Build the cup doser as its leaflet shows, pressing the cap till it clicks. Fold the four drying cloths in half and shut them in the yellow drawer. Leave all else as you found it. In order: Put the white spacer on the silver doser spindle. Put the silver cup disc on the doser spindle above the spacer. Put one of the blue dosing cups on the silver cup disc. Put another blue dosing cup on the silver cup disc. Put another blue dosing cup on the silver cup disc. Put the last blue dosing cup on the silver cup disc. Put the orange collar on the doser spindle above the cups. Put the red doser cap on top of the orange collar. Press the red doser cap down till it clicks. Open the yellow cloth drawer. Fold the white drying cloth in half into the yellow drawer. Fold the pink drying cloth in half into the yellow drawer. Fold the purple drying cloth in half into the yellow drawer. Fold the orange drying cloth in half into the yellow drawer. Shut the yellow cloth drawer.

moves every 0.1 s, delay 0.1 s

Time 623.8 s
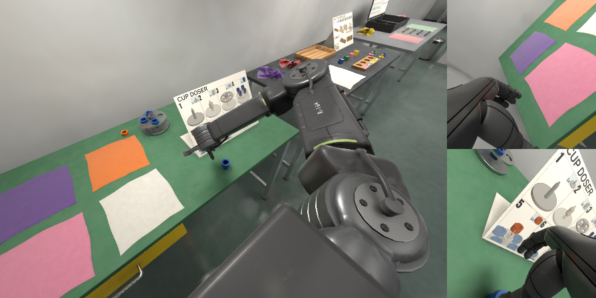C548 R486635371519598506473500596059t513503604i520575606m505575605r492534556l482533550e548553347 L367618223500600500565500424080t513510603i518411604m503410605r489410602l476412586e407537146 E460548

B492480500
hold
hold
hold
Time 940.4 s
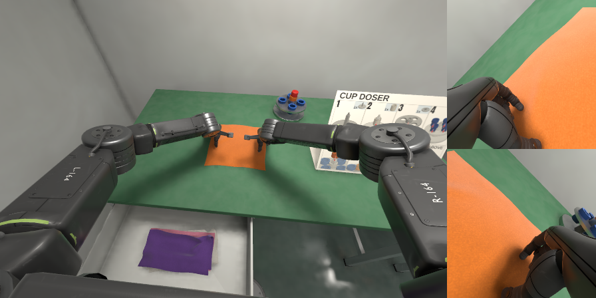C550 R539646380500600499511501599029t513510605i512568606m506536563r492534555l482533550e580567305 L493646386500600499489499401029t512490605i512432605m505464562r492466556l482467550e437577314 E505550

R500503499i501501500 L500502499
hold
L500502500
hold
L500503499i501499500
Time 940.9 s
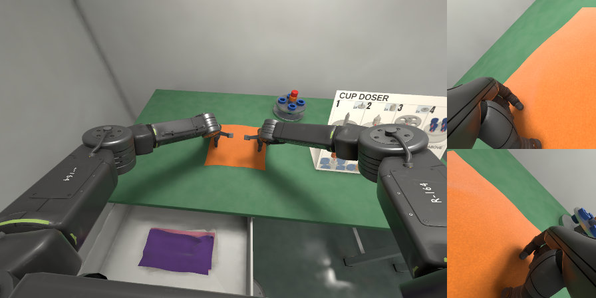C550 R539646381500600500511500599029t513510605i513568605m506536563r492534555l482533550e580567306 L493646387500600500489500401030t512490605i512432605m505464562r492466556l482467550e437577315 E505550

Ri500502500
Lt501499500
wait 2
Rt499506500i500495500 Lt500494500i500505500
Rt500511500i500489500 L500502500t500489500i500511500
R500503498t500512500i500488500 Lt500488500i500512500
Rt500512500i500491500 Lt500488500i500501500
Rt500503499i501494499 Lt501496500i501503500
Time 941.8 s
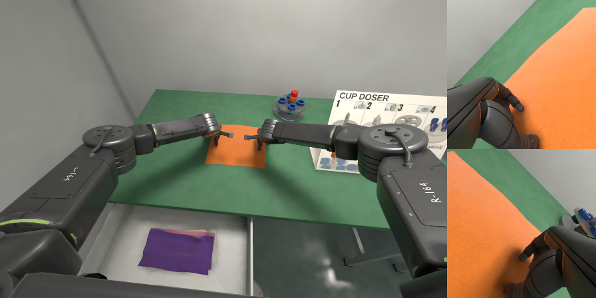C550 R539646381500600500511500599021t512517605i512565606m506536563r492534555l482533550e580567305 L493646387500600500489500401021t512483605i512434606m505464562r492466556l482467550e437577314 E505550

Rt501511497i502486497m500500498r500500499l500500498 Lt501492498i501511498m500500499r500500499l500500499
R500503499t501517495i503480495m500500497r500500497 Lt502486496i502518497m500500497r500500497l500500498
Rt502518495i503480495l501500498 L500502499t501482495i502521495
Rm500500497r500500498l501500498 Lt501486496i502518496m500500497r500500497l501500498
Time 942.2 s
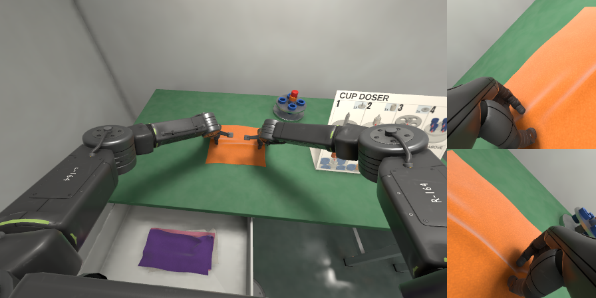C550 R539646380500600499511501599002t513528602i514549603m506536560r492534553l482533548e580567305 L493646387500600499489499401007t514473603i513443604m505464560r492466554l482467549e437577314 E505550

Rt501508498i501494498r500500498 Lt501492498i502512497m500500497r500500498l501500498
R500501498t501508498i501494498m500500497r500500498l500500498 L499500498t500494498i501507498r500500498
Ri501493498r500500498l500500498 Lt500493498i501508498m500500497r500500498l500500498
Rt501509497i501492497m500500497r500500498 L500501499t500492498i501509497r500500498l500500498
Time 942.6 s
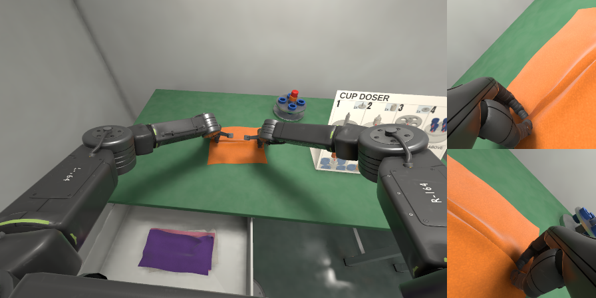C550 R539646380500600499511501599000t514533602i514546602m506536558r492534551l483533547e580567305 L493646386500600499489499401000t514466601i514453603m505464557r492466552l483467547e437577314 E505550

Ri501491497r500500498l500500498 Lm500500497r500500498
Rt501510497m500500498r500500498 Lt501491497i502510496r500500498l500500498
Rm500501498l500501499 Lt500494498i501508497m500499498l500499498
R500503498t501508498i501492498r499501499l500501499 Lt500497499i500506498r499499498
Rt501505499i501495499 Lt500498500i500504499
Rt500502500i500497500l500501499 Lt500499500i500503500l500499499
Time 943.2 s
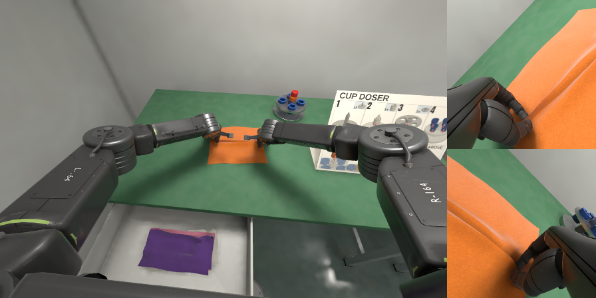C550 R539646381500600499511501599000t513533602i514546603m506537553r492535548l482534544e580567305 L493646386500600499489499401000t514465602i514453603m506463553r492466548l482466543e437577314 E505550

Rt500501500i500499500r500501500l500501500 Lt500501501i500501501r500499500l500499500
Rt500500501i500500501m500500501r500501501 Lt500502501i500500501m500500502r500499501l500500501
Rt500499501i500501501m500500503r500500502l500500502 Lt499502501m500500503r500500502l500500502
Rt500498501i500502501m500500504r500499502l501499502 Li499499501m500501503r500500502l500501502
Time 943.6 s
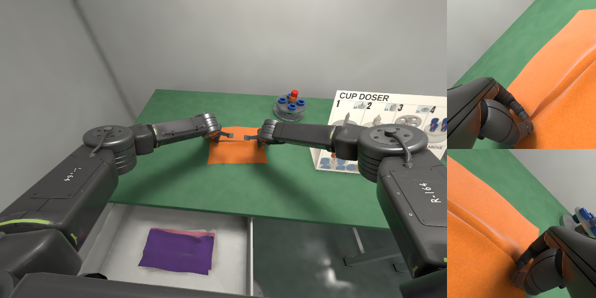C550 R539646381500600499511501599000t513533603i514546604m506537554r491536548l482535543e580567305 L493646387500600499489499401000t514467603i514453604m506463554r492465548l482466544e437577314 E505550

Ri500501501r500499503l501499503 Lm500501503r500501503l501501502
Rm499500503 Li500498501m500500503l501501502
Ri499502501r500500502l500499502 Lm500500503r500500502l500500502
Rm500499502r500500502 L499503499r500500502l500500502
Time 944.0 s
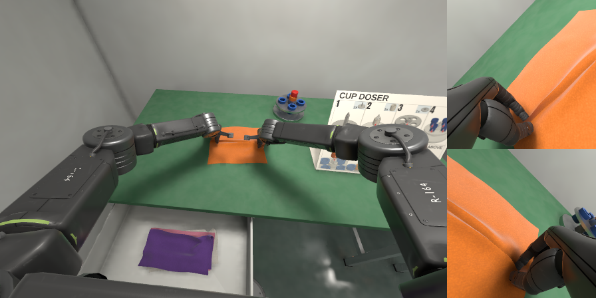C550 R539646381500600500511500599000t513532604i514546604m505537558r492534551l482534547e580567305 L493646387500600499489499401000t513468603i514453605m506463558r492466551l482467546e437577315 E505550

Rl500500501 Lt500501501m500500502
R500500500500500500500m500500502l500500501 L500500500500500500500
Rr500500501 Lr500500501
Li499499500l500500501
R500500499
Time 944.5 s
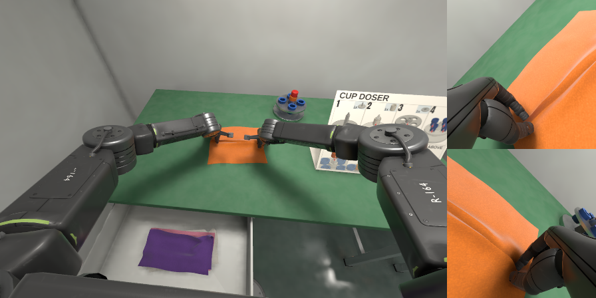C550 R539646381500600500511500599000t513531604i514546605m505537561r492534553l482533548e580567305 L493646387500600499489499401000t513468604i514453605m506463560r492466553l482467548e437577314 E505550

hold
R500499499 L500499499
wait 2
Ri500501500
hold
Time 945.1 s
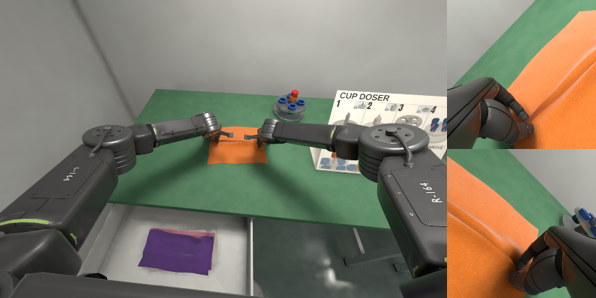C550 R539646380500600499511501599000t513531604i514547605m505537561r492534554l482533548e580567305 L493646386500600499489499401000t513469604i514452605m506463560r492466554l482467549e437577314 E505550

R500501498t499495501i499505501l500500501 L499501498t500504500i500495501m500500501
R501503498t500484502i499516502m500500501r500500501 L499503498t500516501i499484502r500500501
Rt500476501i499525501 Lt500525501i499476501m500500502l500500501
R501504498t500476500i499525500m500500501r500500501l501500501 Lt500525500i499475500r500500501
Rt500479498i500523498 Lt499521499i499476499
